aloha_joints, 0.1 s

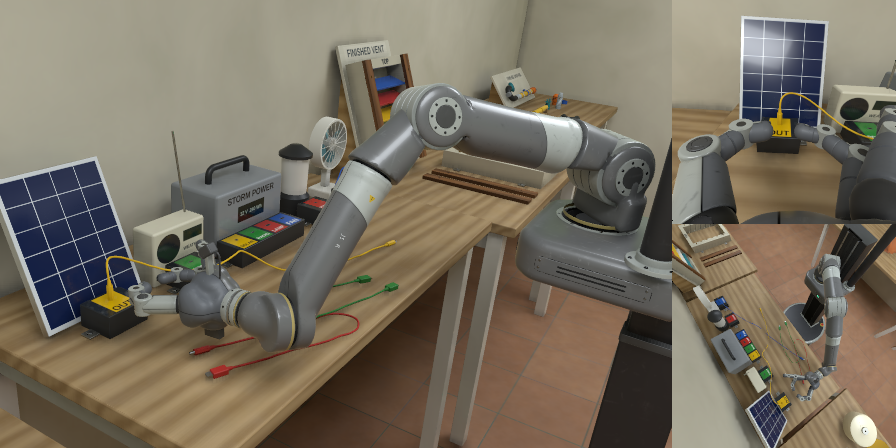R joints -48 71 16 76 80 -91 81, 669 544 107, 100 3 -9, 3 -100 0, 25, tips 0 -26 158, 30 122 159, 0 23 160, -30 121 160. Torso joints 795. Base. Camera -93 1257 646, 46 -81 -37, -85 -52 9
[-0.831, 1.248, 0.283, 1.324, 1.389, -1.580, 1.415, 0.17, 0.000, -0.026, 0.158, 0.030, 0.122, 0.159, 0.000, 0.023, 0.160, -0.030, 0.121, 0.160, 0.795, 0.000, 0.000, 0.000]

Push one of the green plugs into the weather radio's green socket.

[-0.719, 1.080, 0.427, 1.534, 1.397, -1.552, 1.340, 0.18, 0.000, -0.027, 0.158, 0.030, 0.124, 0.158, 0.000, 0.024, 0.160, -0.030, 0.124, 0.157, 0.795, 0.000, 0.000, 0.000]
